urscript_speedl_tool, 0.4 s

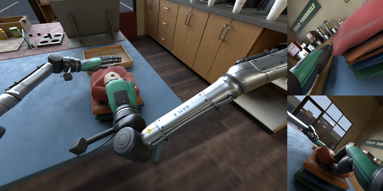R -95 286 291, -21 69 69, -20 -72 66, 1, tips 16 39 124, 21 56 126, 4 54 125, -13 48 122, -28 50 109. L -185 375 516, 44 86 24, -75 50 -43, 30, tips 55 -104 75, 27 -143 97, 4 -153 102, -18 -145 97, -40 -123 85. Base. Head 0 30. Camera 378, 0 71 70, 100 0 0

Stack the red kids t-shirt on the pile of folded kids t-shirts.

speedl(in_tool([-0.002, -0.017, -0.015, 0.05, -0.01, -0.01]), a=5) # right
rq_move(255) # right
set_thumb([0.000, 0.000, 0.000]) # right
set_index([0.000, 0.000, 0.000]) # right
set_middle([0.000, 0.000, 0.000]) # right
set_ring([0.000, 0.000, 0.000]) # right
set_little([0.000, 0.000, 0.000]) # right
speedl(in_tool([-0.002, 0.000, -0.004, 0.00, 0.00, 0.00]), a=5) # left
rq_move(175) # left
set_thumb([0.000, 0.000, 0.000]) # left
set_index([0.000, 0.000, 0.000]) # left
set_middle([0.000, 0.000, 0.000]) # left
set_ring([0.000, 0.000, 0.000]) # left
set_little([0.000, 0.000, 0.000]) # left
set_base([0.000, 0.000, 0.000])
set_head([0.00, 0.00])
